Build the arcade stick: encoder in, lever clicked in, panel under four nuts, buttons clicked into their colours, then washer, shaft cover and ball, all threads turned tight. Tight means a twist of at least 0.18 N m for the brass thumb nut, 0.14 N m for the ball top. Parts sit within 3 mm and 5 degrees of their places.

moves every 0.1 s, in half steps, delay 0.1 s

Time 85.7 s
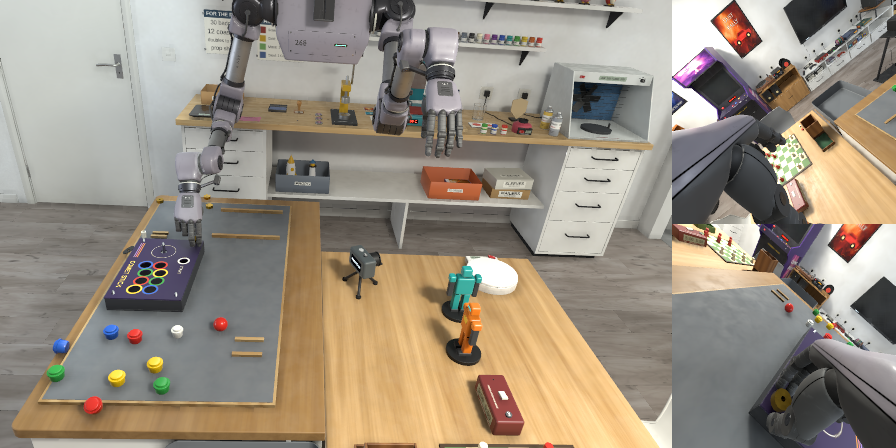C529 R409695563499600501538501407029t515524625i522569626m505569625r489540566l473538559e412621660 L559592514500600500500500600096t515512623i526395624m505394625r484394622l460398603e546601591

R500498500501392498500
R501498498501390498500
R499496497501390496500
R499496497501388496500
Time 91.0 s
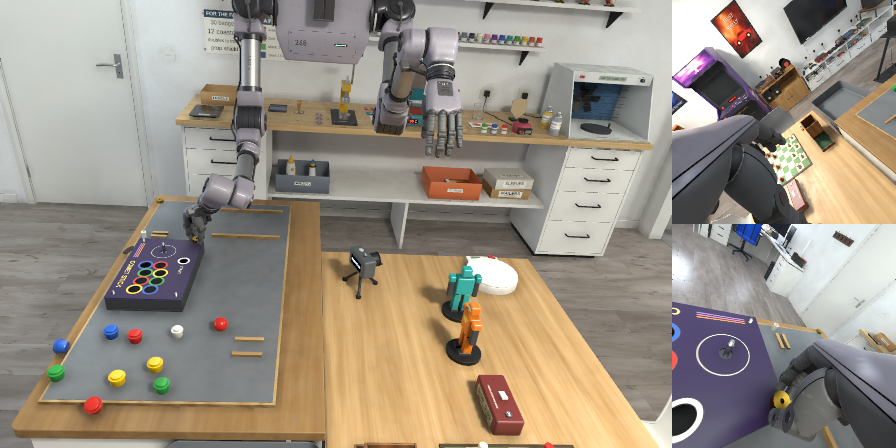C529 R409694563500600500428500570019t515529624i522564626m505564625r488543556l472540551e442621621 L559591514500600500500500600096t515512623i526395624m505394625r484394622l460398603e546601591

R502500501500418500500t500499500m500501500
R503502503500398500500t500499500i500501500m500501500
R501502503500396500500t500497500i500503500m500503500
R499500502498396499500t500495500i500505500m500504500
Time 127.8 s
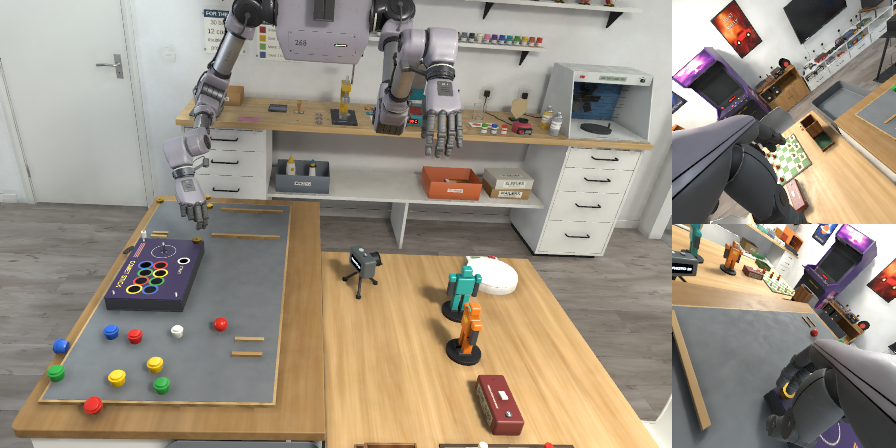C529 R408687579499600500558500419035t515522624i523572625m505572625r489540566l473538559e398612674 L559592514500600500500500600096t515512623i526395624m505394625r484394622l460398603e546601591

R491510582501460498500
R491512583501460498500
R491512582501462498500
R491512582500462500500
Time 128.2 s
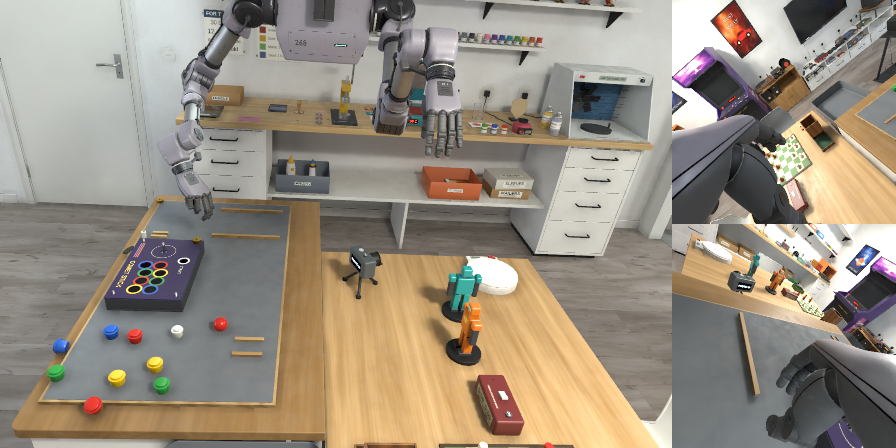C529 R406689597500600500579500439035t515522624i523572625m505572625r489540566l473538559e387602681 L559592514500600500500500600096t515512623i526395624m505394625r484394622l460398603e546601591

R492512580500462500500
R491512582503460499500
R492510580503462499500
R491512582500462500500
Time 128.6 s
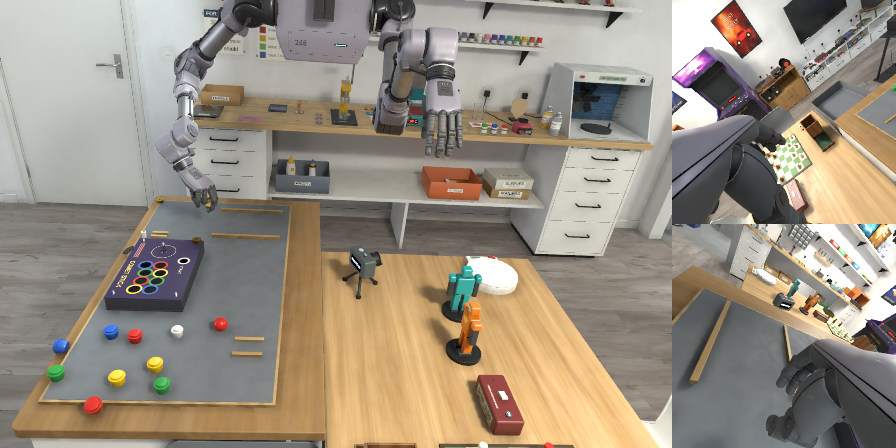C529 R404692613500600500592500462035t515522624i523572625m505572625r489540566l473538559e382596684 L559592514500600500500500600096t515512623i526395624m505394625r484394622l460398603e546601591

R491512582500462500500
R491512583500462500500
R491512577502464501500
R493510563502470501500
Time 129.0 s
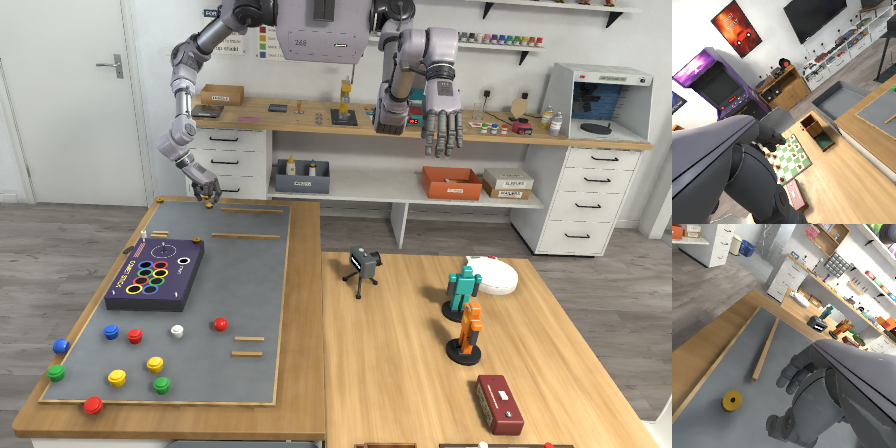C529 R402694633500600500600500492035t515522624i523572625m505572625r489540566l473538559e379589688 L559592514500600500500500600096t515512623i526395624m505394625r484394622l460398603e546601591

R496506543501478498500
R498502525
R499500508502496501500
hold
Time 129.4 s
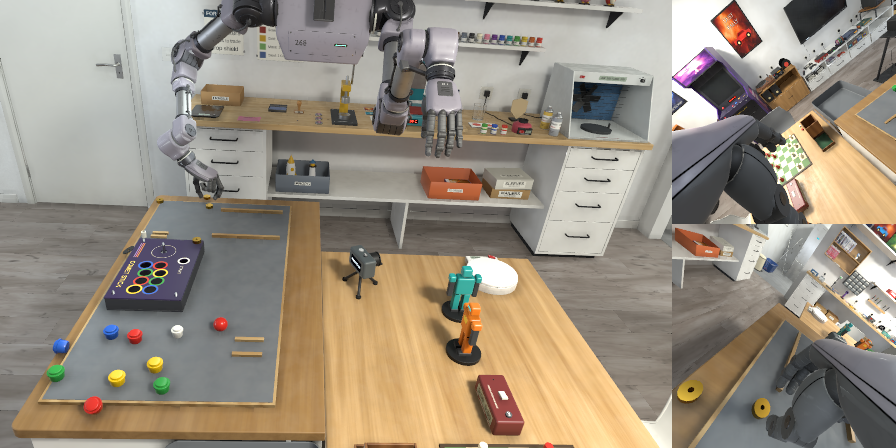C529 R401695639500600500600500503035t515522624i523572625m505572625r489540566l473538559e379588690 L559592514500600500500500600096t515512623i526395624m505394625r484394622l460398603e546601591

R501500498500500500500
hold
hold
R499512504
R499524508
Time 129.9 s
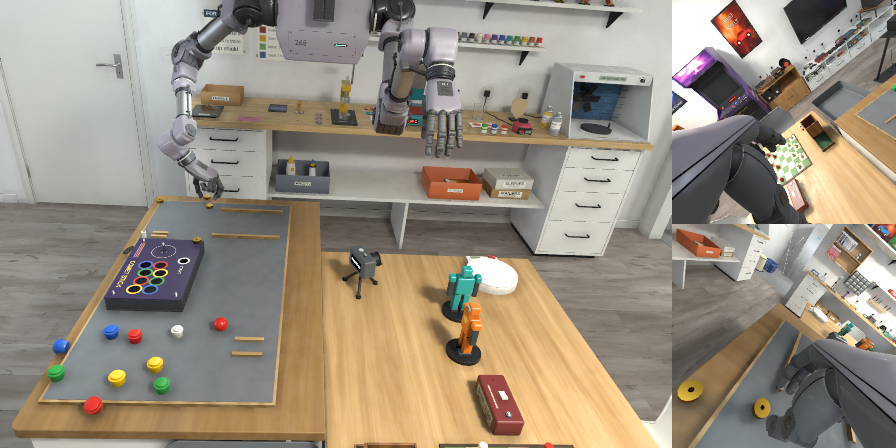C529 R401695639500600500600500503035t515522624i523572625m505572625r489540566l473538559e379588690 L559592514500600500500500600096t515512623i526395624m505394625r484394622l460398603e546601591

R501534509
R502540507
R501536504
R501526503
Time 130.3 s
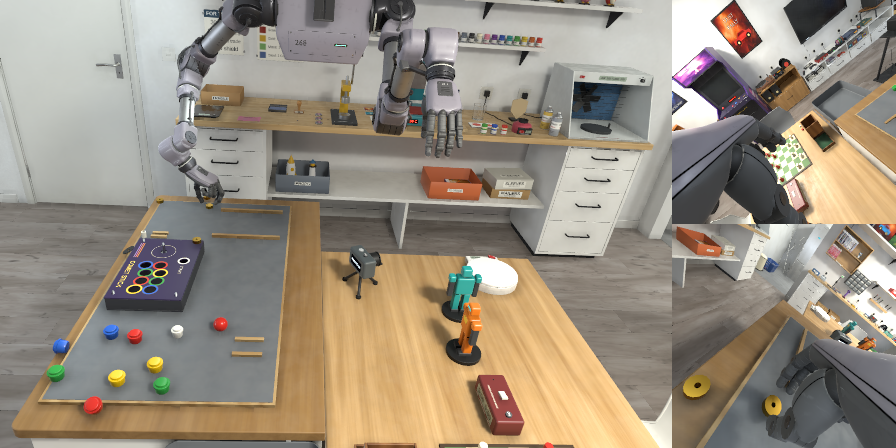C529 R401702640500600500600500503035t515522624i523572625m505572625r489540566l473538559e384594690 L559592514500600500500500600096t515512623i526395624m505394625r484394622l460398603e546601591

R500514500
hold
hold
hold
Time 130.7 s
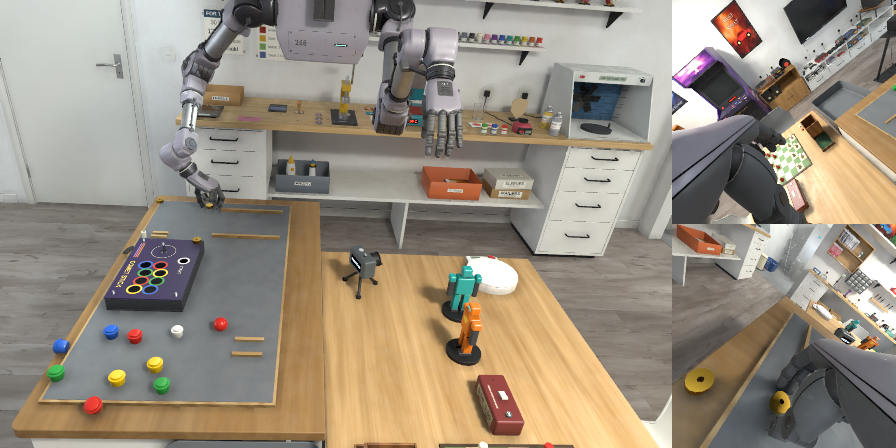C529 R401706641500600500600500503035t515522624i523572625m505572625r489540566l473538559e388598689 L559592514500600500500500600096t515512623i526395624m505394625r484394622l460398603e546601591

Rt500503500i500496500m500497500
Rt500504500i500495500m500496500
Rt500504500i499495500m500496500
Rt500504500i499495500m500496500
Rt500503500i499494500m500496500
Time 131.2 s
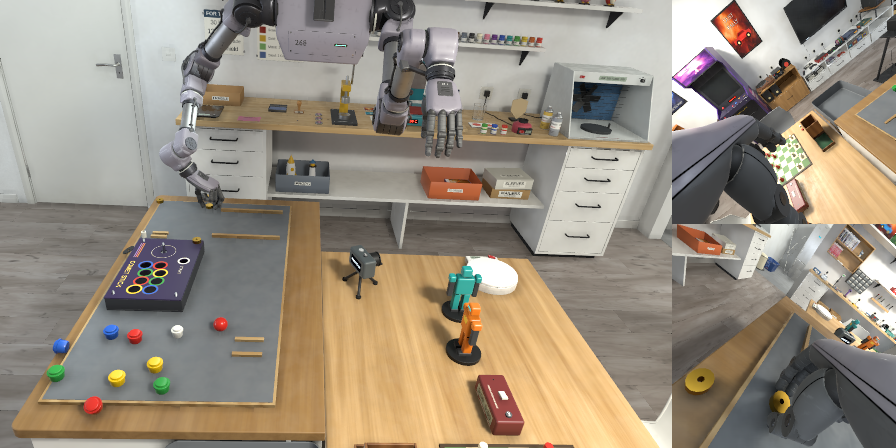C529 R401706641500600500600500503026t515526624i522566626m505568625r489540566l473538559e388598689 L559592514500600500500500600096t515512623i526395624m505394625r484394622l460398603e546601591

Rt500503500i499494500m500496500
Rt500499500i500499499m500496500
Ri500500499m500496500
Rm500495500
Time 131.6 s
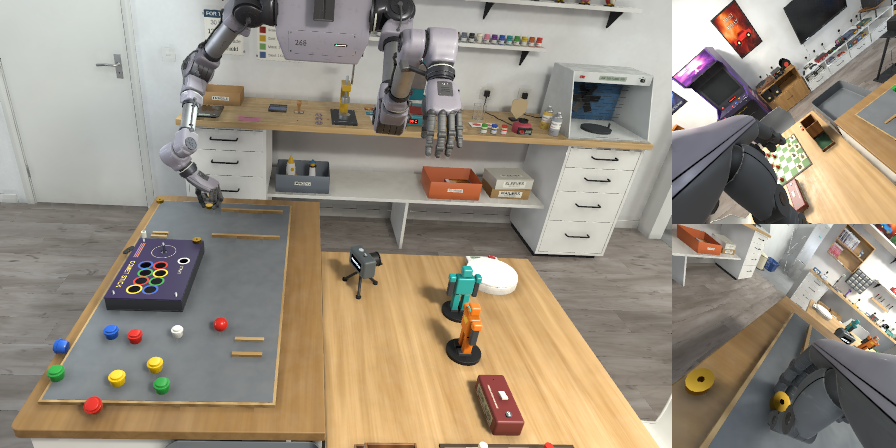C529 R401706641500600500600500503021t515526624i522563625m505563625r489540566l473538559e388598689 L559592514500600500500500600096t515512623i526395624m505394625r484394622l460398603e546601591

Rt500505500i500498500m500500499
Rt501511498i500495499m500498499r500500498l500500498
Rt501516496i499493498m500496497r500500497
R500488500t501512497m500495498r500500497l500500497
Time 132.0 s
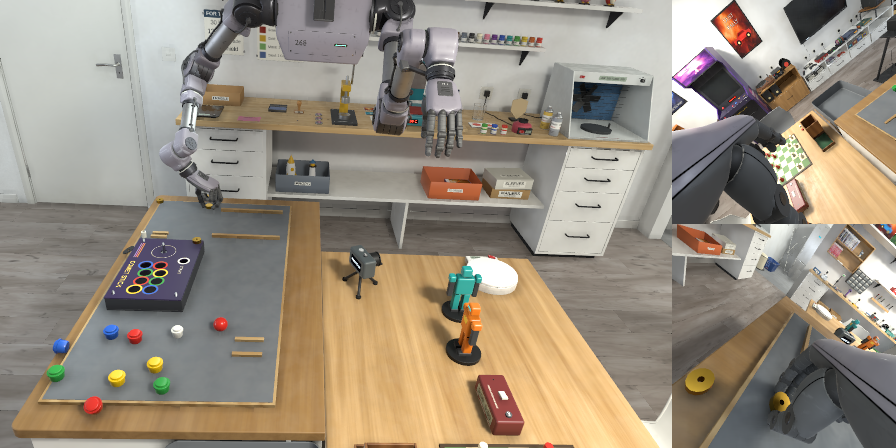C529 R401706641500600500600500503019t515528624i522562625m505562625r489541565l473538558e387598689 L559592514500600500500500600096t515512623i526395624m505394625r484394622l460398603e546601591

R500470500t501508498i500495499r500500497
R501458479500506500500r500500497l500500498
R504454444500516500500r500500497l500500498
R505462415500522500500r500500497l500500498
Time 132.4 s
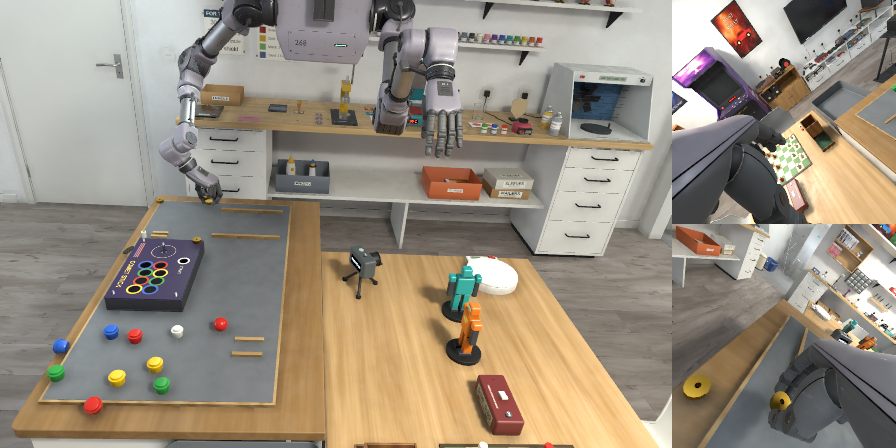C529 R401700639500600500600500501018t515529624i522562625m505562625r489541562l473538556e383593690 L559592514500600500500500600096t515512623i526395624m505394625r484394622l460398603e546601591

R505474403499526502500
R507480397499528502500t500509498m500496499r500501497l500501498
R507484397498528499500
R507484397497528501500
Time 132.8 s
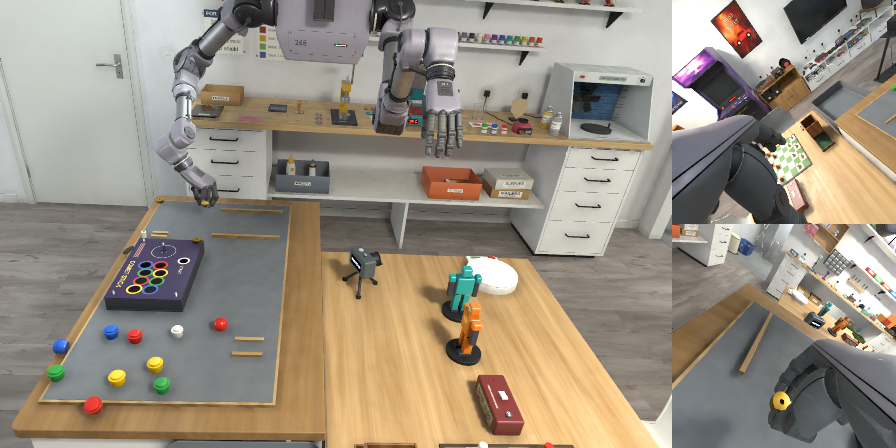C529 R403693616499600500598501480018t515529624i522562625m505562625r488541558l473539553e382597681 L559592514500600500500500600096t515512623i526395624m505394625r484394622l460398603e546601591

R507484397499530502500r500501499l500501498
R507486410499526502500
R504488432497518501500r500501499l500501499
R503492459498512499500
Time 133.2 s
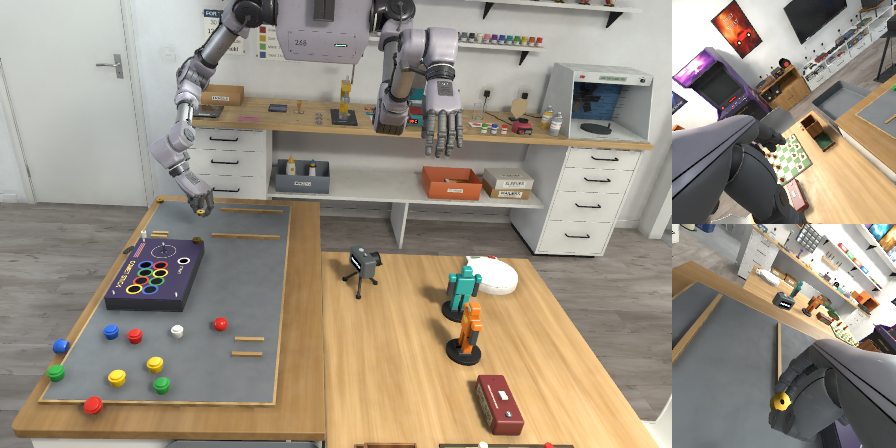C529 R404690598498600500593502462018t515529624i522562625m505562625r488542556l472540551e386604675 L559591514500600500500500600096t515512623i526395624m505394625r484394622l460398603e546601591

R501498485
R499500497
hold
hold
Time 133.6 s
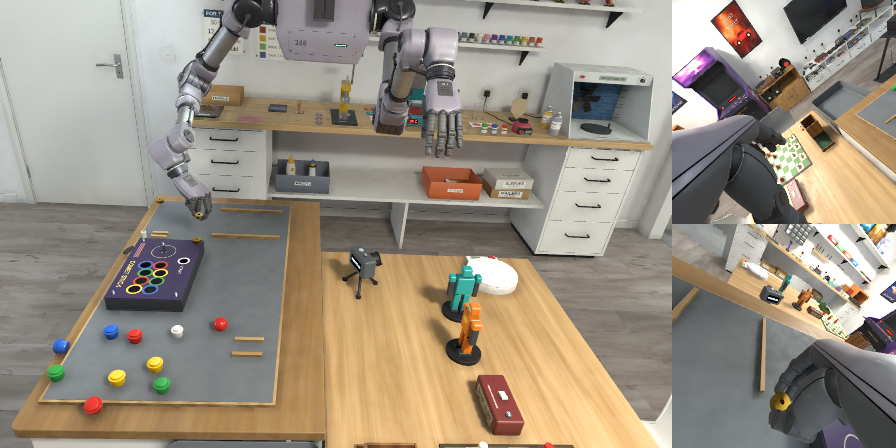C529 R405689592499600500590501457018t514529624i522562625m505562625r488543556l472540551e388606672 L559592514500600500500500600096t515512623i526395624m505394625r484394622l460398603e546601591

B503501497
B510503488
B520506475
B531510462
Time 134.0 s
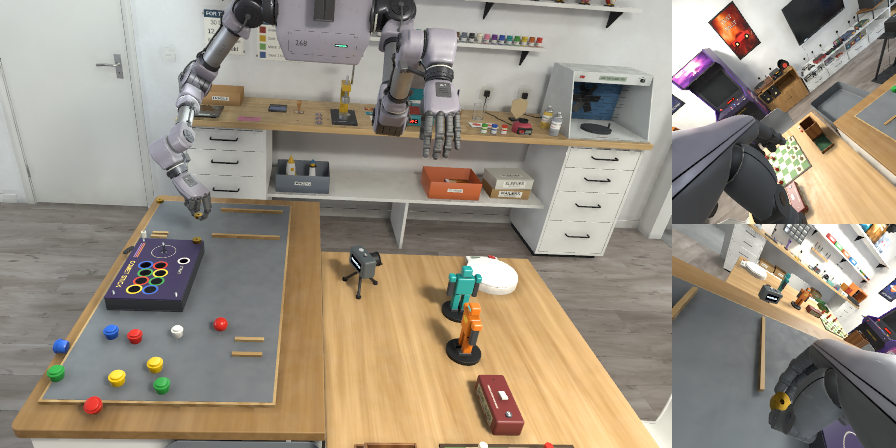C529 R404689592499600500589501455018t514529624i522562625m505562625r488543556l472540551e388606672 L557592510500600500502500600096t515512623i526395624m505394625r484394622l460398603e546601588

B541513451
B550515441
B555516434
B559517428
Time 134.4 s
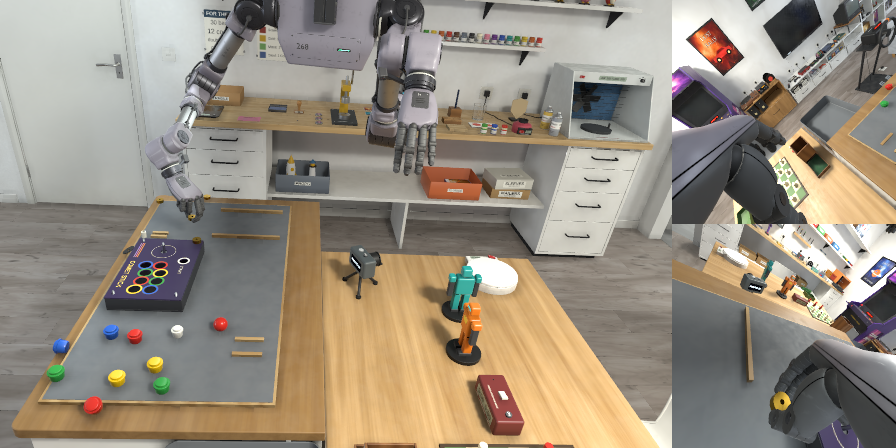C529 R399689587499600500580501440018t514529624i522562625m505562625r488543556l472540551e398606669 L534591479500600500520500598096t515512623i526395624m505394625r484394622l460398603e537601557

B563518424
B564518423
B561518426
R499500502502500501500 B556516432
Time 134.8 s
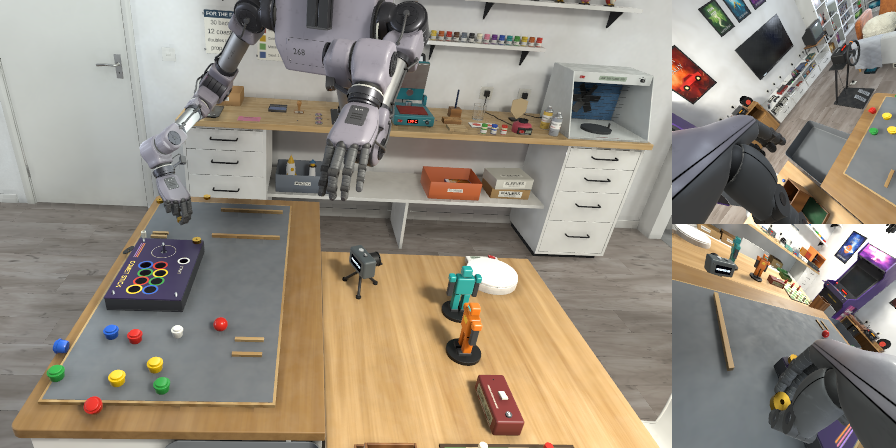C529 R391689583499600500564501423018t514529624i522562625m505562625r488543556l472540551e409606664 L498591447500600500542500591096t515512623i526395624m505394625r484394622l460398603e519601522

B552515436
B544513447
B536512456
B526508469
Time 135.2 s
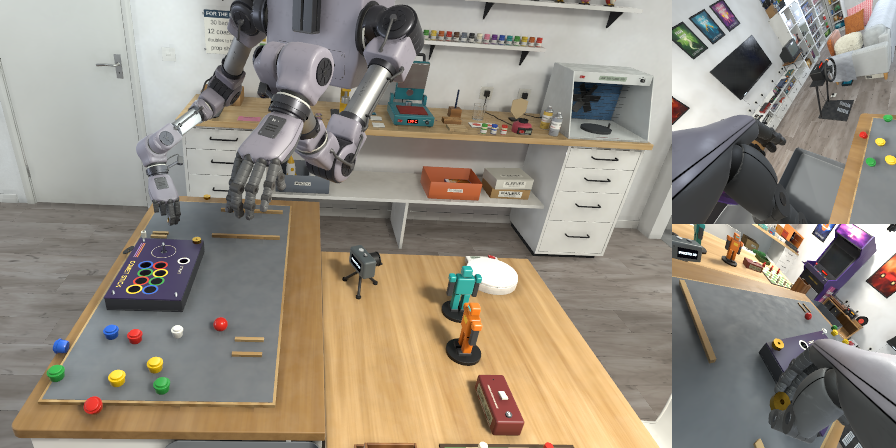C529 R385689582499600501550501414018t514529624i522562625m505562625r488543556l472540551e417606658 L468591429500600500557500582096t515512623i526395624m505394625r484394622l460398603e501601500

B515505481
hold
hold
hold
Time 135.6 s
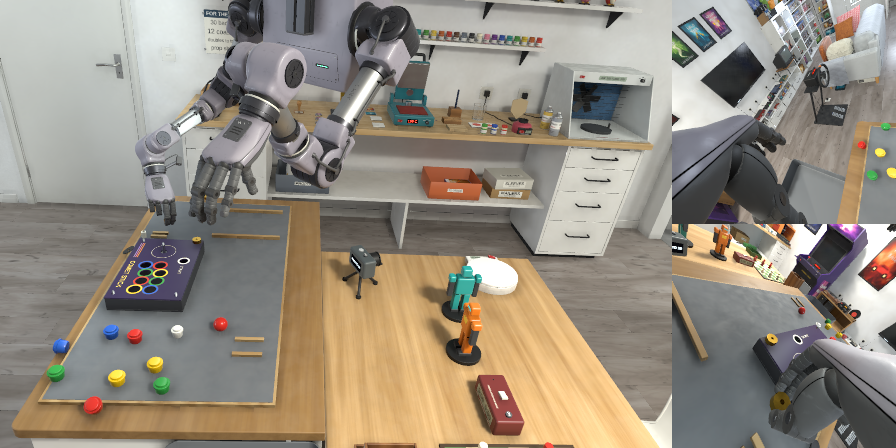C529 R384689582499600501547502412018t514529624i522562625m505562625r488543556l472540551e418606656 L461592427500600500559500581096t515512623i526395624m505394625r484394622l460398603e497601496

hold
hold
hold
R491498489
R481496475500498500500
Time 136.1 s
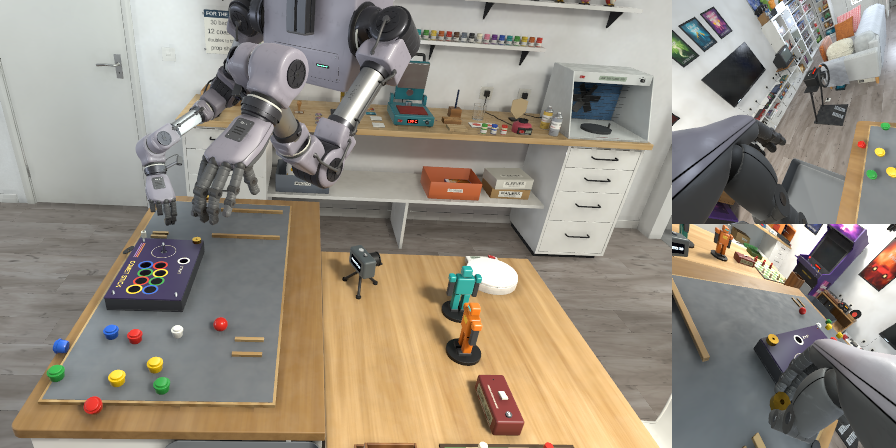C529 R384689582499600501547502412018t514529624i522562625m505562625r488543556l472540551e418606656 L461592427500600500559500581096t515512623i526395624m505394625r484394622l460398603e497601496

R467492453498496499500
R459490440499494497500t502508498i500495498m500495498
R453490432501492498500
R455490434500494500500
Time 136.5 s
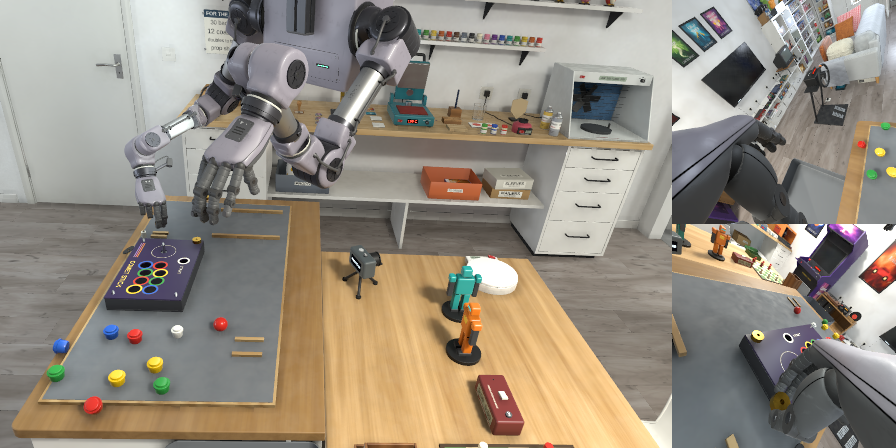C529 R376688571500600500551500414018t515528624i522561625m505562625r488543556l472540551e414613642 L461592427500600500559500581096t515512623i526395624m505394625r484394622l460398603e497601496

R465492448500496500500
R477494469500496500500
R488498485
hold
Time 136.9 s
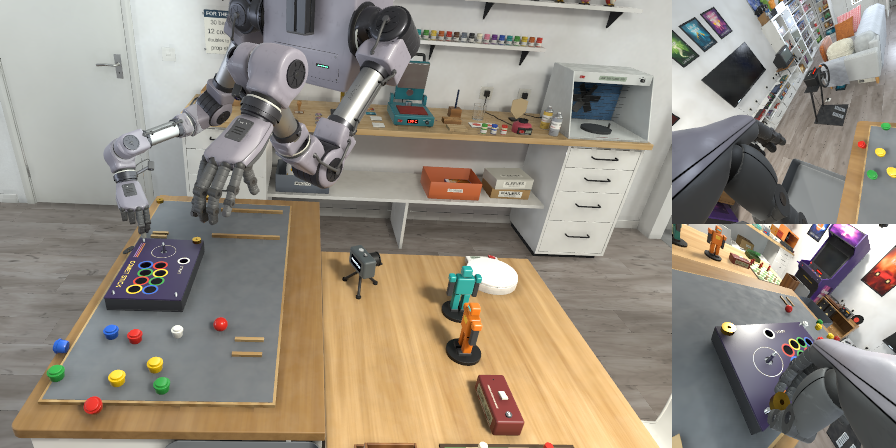C529 R370686561500600500554500416018t516528624i522561625m505562625r488543556l472540551e411615631 L461591427500600500559500581096t515512623i526395624m505394625r484394622l460398603e497601496

R500500500
hold
hold
R504518501t500509498m500497499
R508536503
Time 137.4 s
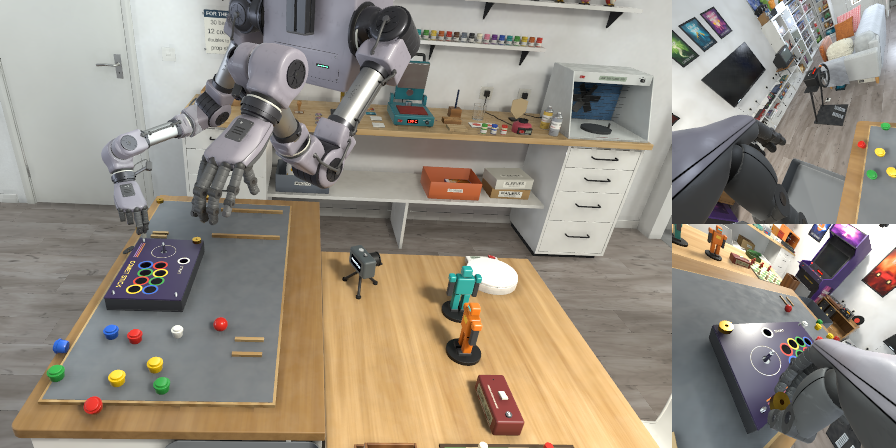C529 R369686561500600500554500416018t516528624i522561625m505562625r488543556l472540551e411615631 L461592427500600500559500581096t515512623i526395624m505394625r484394622l460398603e497601496

R508538503
R502530501
R498516499
hold
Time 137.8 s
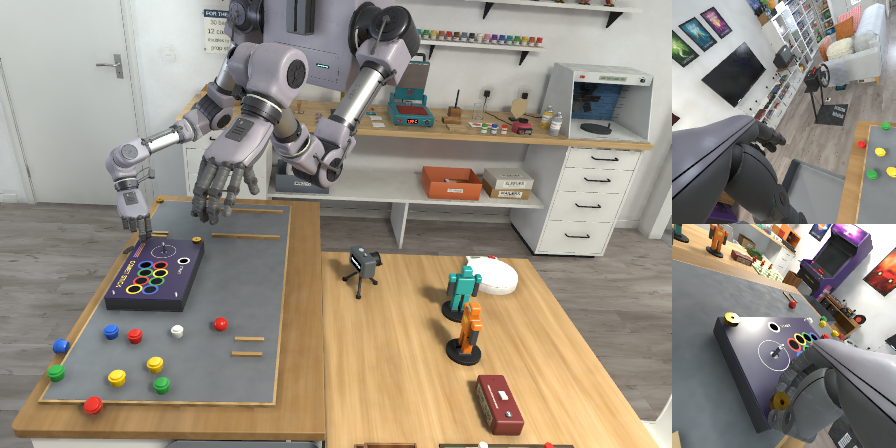C529 R370694562500600500554500416018t515528624i522561625m505562625r488543556l472540551e413617628 L461592427500600500559500581096t515512623i526395624m505394625r484394622l460398603e497601496

Rt500511497i500495499m500496498
Rt500512497i500494499m500495498
R500502500500508500500t500513496i500493498
R501502498500546500500m500495498
R499502497500588500500
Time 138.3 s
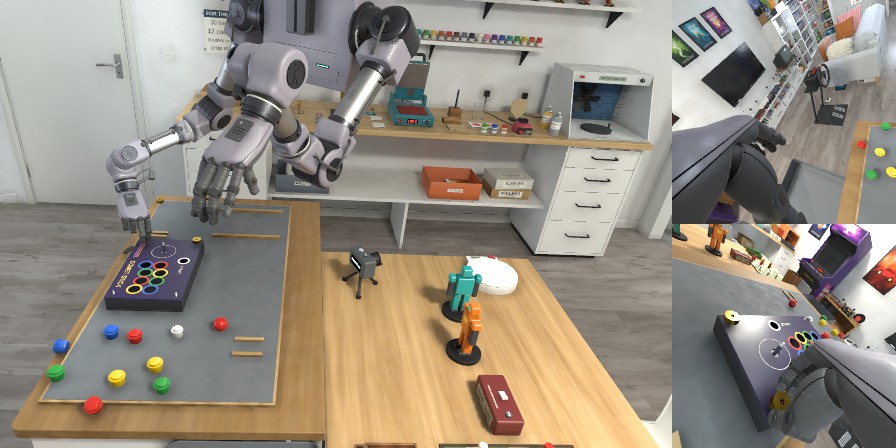C529 R371694562500600500552500414018t515528624i522561625m505562625r488543556l472540551e413617628 L461592427500600500559500581096t515512623i526395624m505394625r484394622l460398603e497601496

R498502499499608502500
R498502499499612502500
R498502499497610501500
R500502500499606502500
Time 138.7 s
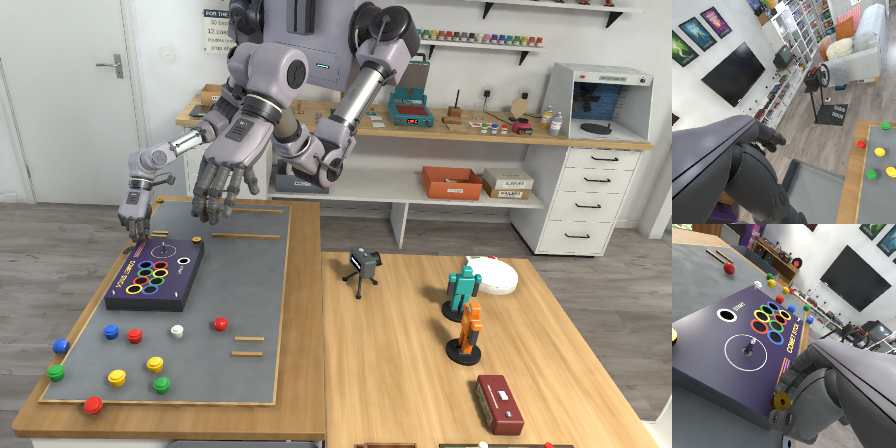C529 R370694561501600501483501401018t514528624i522561625m505562625r488543556l472540551e427619638 L461592427500600500559500581096t515512623i526395624m505394625r484394622l460398603e497601496

R500502500499600502500
R500502500501604503500
R500502500501606503500
R500502500501610503500t503513497
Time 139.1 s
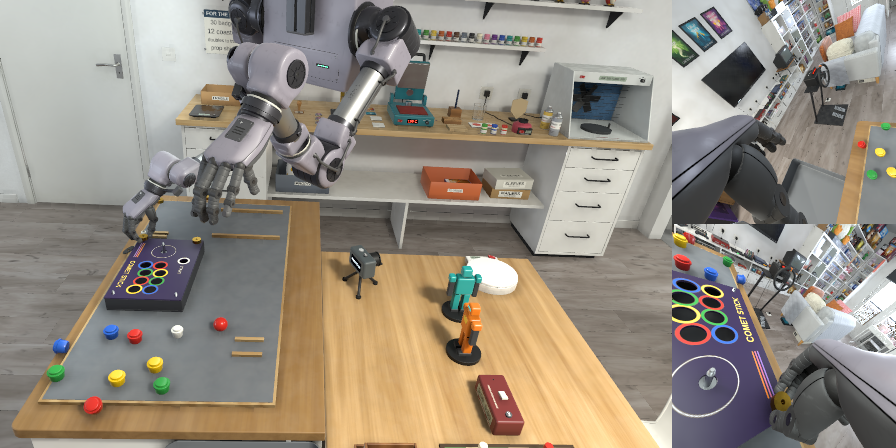C529 R370694561501600500419501441018t513528624i522561625m505562625r488543556l472540551e445624630 L461592427500600500559500581096t515512623i526395624m505394625r484394622l460398603e497601496

R499502502501610503500
R502502501502612501500
R502502501500612500500
R502502501502614501500
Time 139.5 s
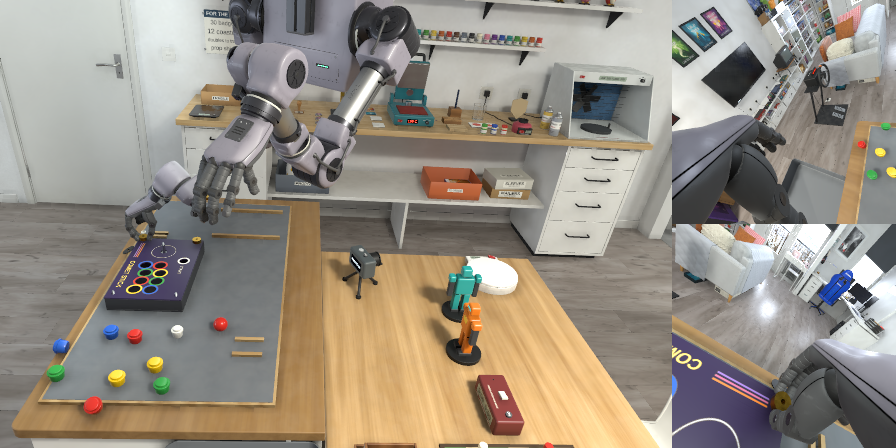C529 R370694562501600500404501528018t514529624i522561625m505562625r488543556l472540551e449626609 L461592427500600500559500581096t515512623i526395624m505394625r484394622l460398603e497601496

R502502501502616501500
R502502501502614501500
R502500501501612498500
R503500499501614498500
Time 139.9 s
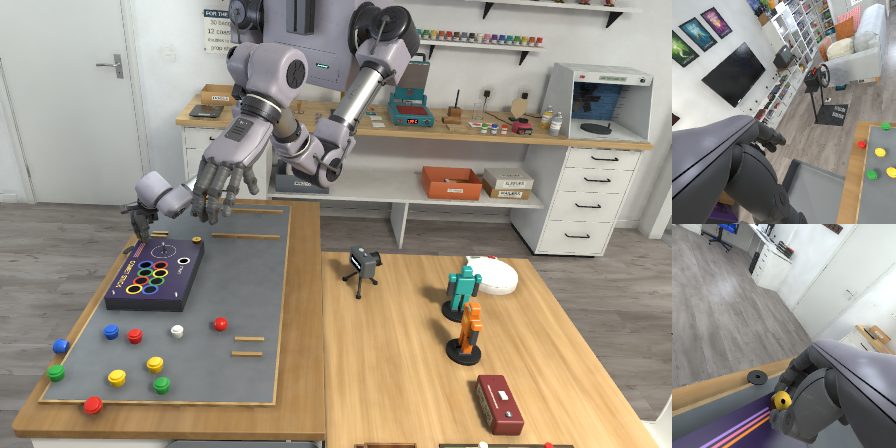C529 R370694562499600499456500590018t514529624i522561625m505563625r488543556l472540551e436624591 L461592427500600500559500581096t515512623i526395624m505394625r484394622l460398603e497601496

R503502499501614498500
R503500499501614498500
R503500499501584498500t502511497m500493497
R503500499501538498500
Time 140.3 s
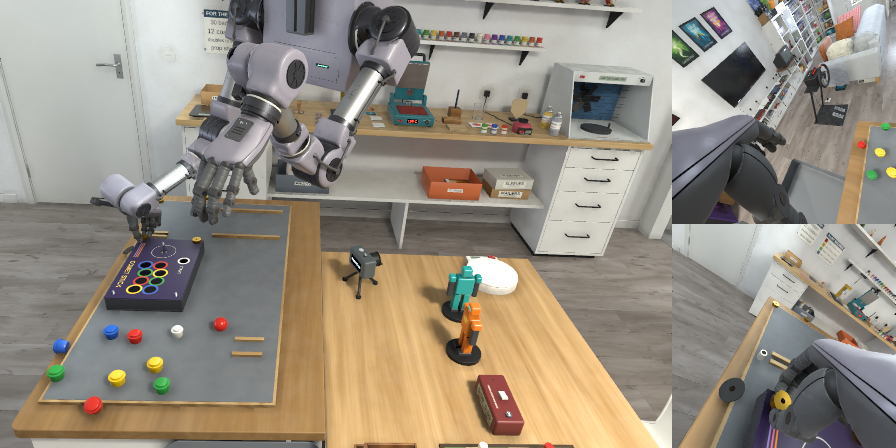C529 R370694562499600499529501596018t515529624i522562625m505563625r488543556l472540551e423620584 L461592427500600500559500581096t515512623i526395624m505394625r484394622l460398603e497601496

hold
hold
Rt501508498i500494498m500495498
R501500498501492498500t500502500i500498500m500499500
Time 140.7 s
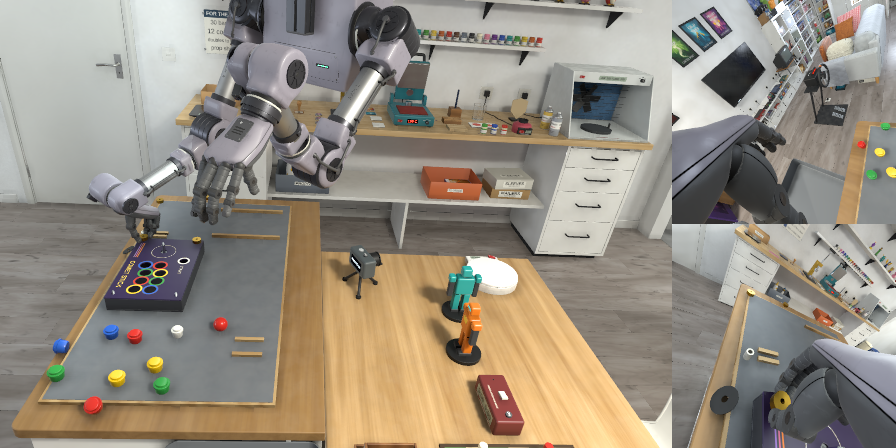C529 R370694562500600500544500590018t515529624i522562625m505562625r488543556l472540551e420618583 L461592427500600500559500581096t515512623i526395624m505394625r484394622l460398603e497601496

R501502498500454500500t500499500i500501500m500501500
R501502498500414500500
R503502499500396500500t500499500i500501500m500501500
R502500501499390502500t500499500m500501500
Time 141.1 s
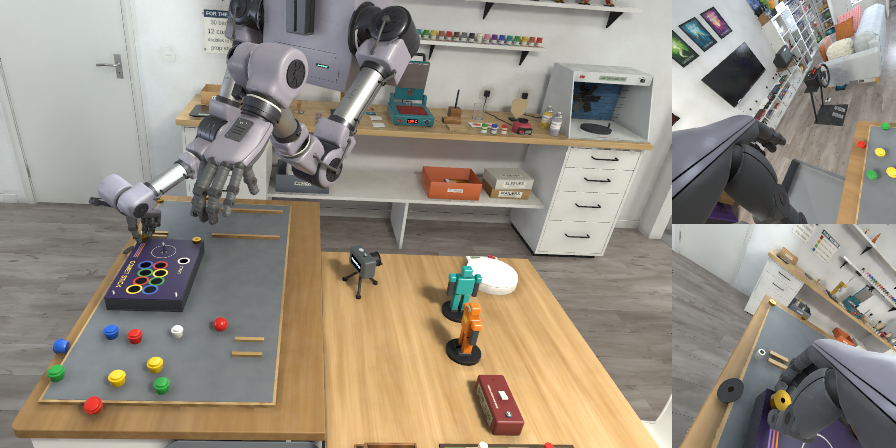C529 R370694562501600500503500600021t515528624i522564626m505564625r488543556l472540551e430622587 L461591427500600500559500581096t515512623i526395624m505394625r484394622l460398603e497601496

R500500500499390502500t500497500i500502500m500503500
R500500500499390502500i500503499m500504500
R500498500499388502500i500502499m500503500
R501498503499390502500i500503500m500502500r500498504l500499504
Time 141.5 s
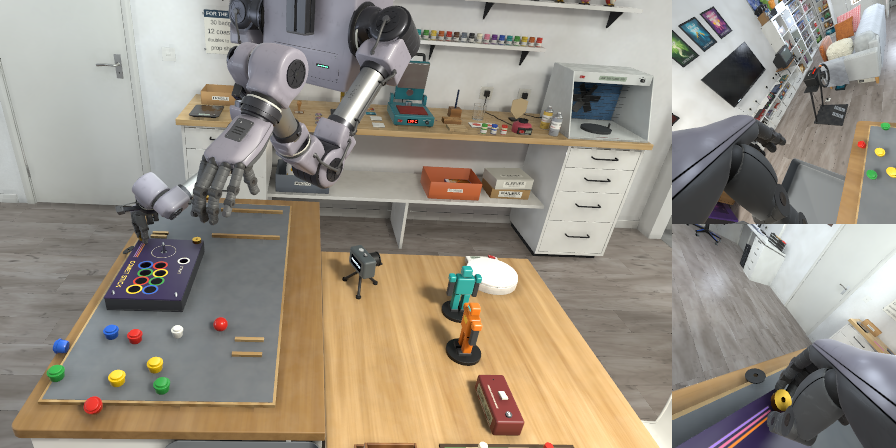C529 R370694562501600500429501570027t515525624i522567625m505567625r488543556l472540551e446626602 L461591427500600500559500581096t515512623i526395624m505394625r484394622l460398603e497601496

R499500502499390502500r500499505l501498505
R499500504499390502500m500501500r500499505l501498506
R499498504497388501500r500499506l500499504
R499496502497388501500l500500503
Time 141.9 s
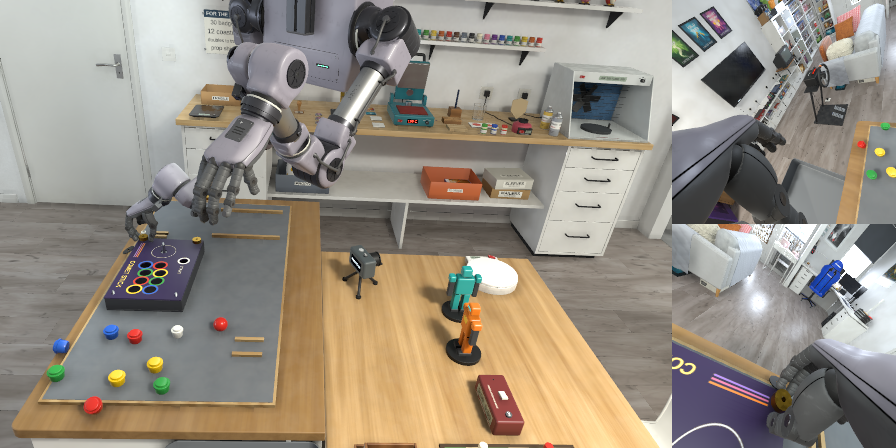C529 R370695562501600501400501508029t515525624i522569625m505569625r488541560l473538556e451626616 L461592427500600500559500581096t515512623i526395624m505394625r484394622l460398603e497601496

R498496499497394501500r500499504
R498498499497398501500l500500501
R497498501498400499500
R497498501498400499500
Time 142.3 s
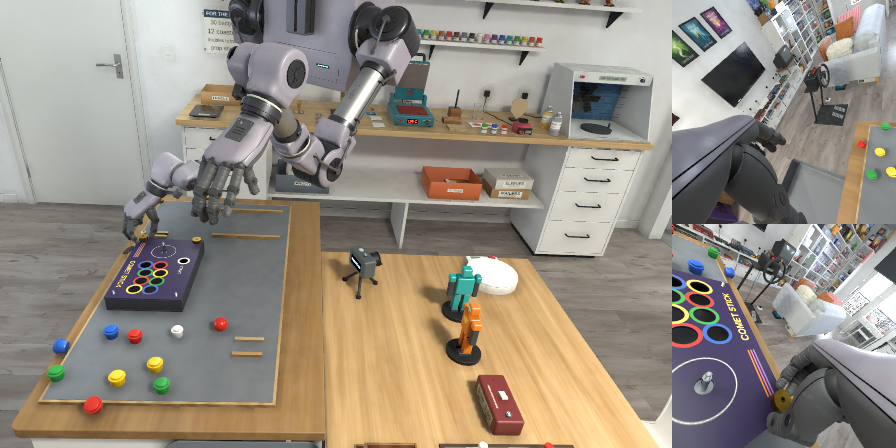C529 R370695562500600501432501427029t515525624i522569625m505569625r489540566l473538559e440622635 L461592427500600500559500581096t515512623i526395624m505394625r484394622l460398603e497601496

R498496499498398499500
R501496498498394499500
R498496499498390499500
R498496499499388497500
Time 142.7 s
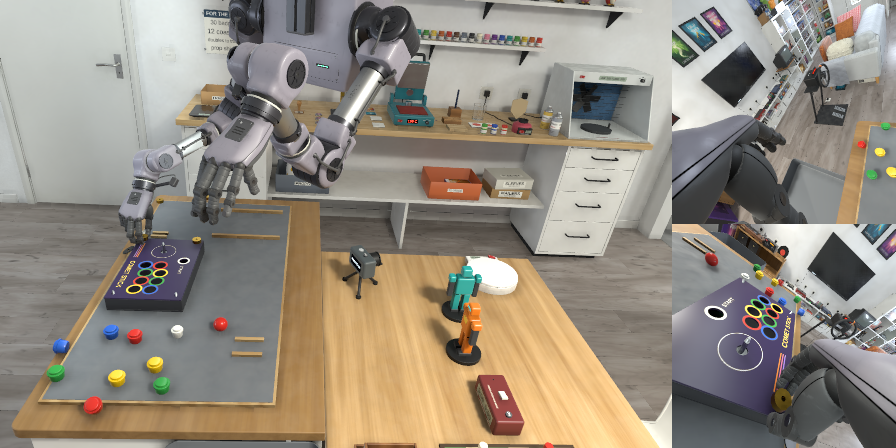C529 R370695562499600501502501400029t515525624i522569625m505569625r489540566l473538559e421618636 L461592427500600500559500581096t515512623i526395624m505394625r484394622l460398603e497601496

R499496497499390497500
R499498497499388497500
R501498498501388498500
R500498500501392498500
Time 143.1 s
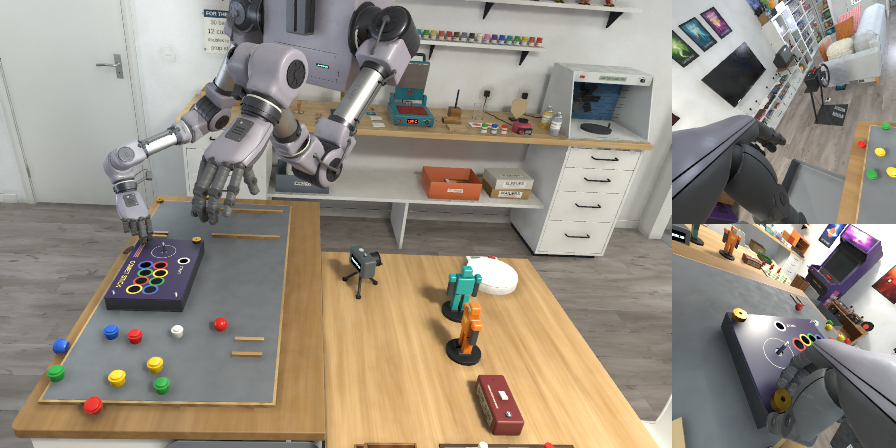C529 R370695562499600500568500426029t515525624i522569625m505569625r489540566l473538559e411617623 L461592427500600500559500581096t515512623i526395624m505394625r484394622l460398603e497601496

R501498498501390498500
R501498498503390499500
R503496499503418499500
R502496501503460499500
